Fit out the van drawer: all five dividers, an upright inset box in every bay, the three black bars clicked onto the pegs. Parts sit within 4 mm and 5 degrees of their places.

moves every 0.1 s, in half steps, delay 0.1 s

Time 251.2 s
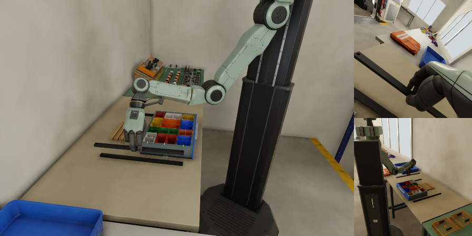C526 R466635458500600500488500401013t520539649i531571650m508571650r487552567e549587506

R516500533500518500500
R526498554500530500500
R536498570500538500500
R544500582500546500500
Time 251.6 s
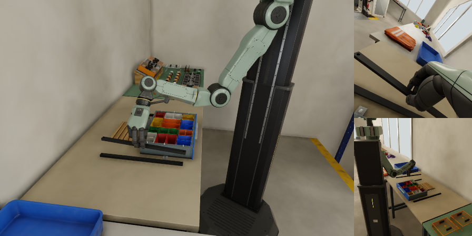C526 R471635467500600500471500404013t520539649i531571650m508571650r487552567e556592509

R548500585500550500500
R552500585500552500500
R556500584500552500500
R558500583502550499500
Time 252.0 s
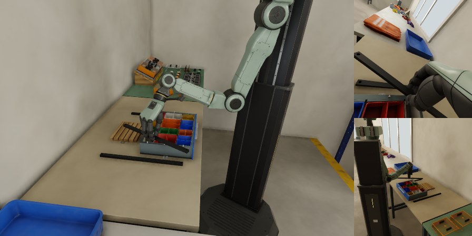C526 R481635486499600499438499422013t520539649i531571650m508571650r487552567e577600516

R561500580501550497500
R564500577501552497500
R565500574502552499500
R569500573502552499500
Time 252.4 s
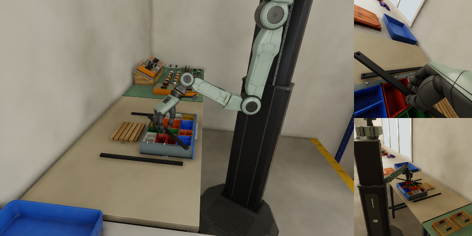C526 R495635503500600499412499452013t520539649i531571650m508571650r487552567e599603517

R573500572502552499500
R574500569502550499500
R574500565502550499500
R564502554502542499500
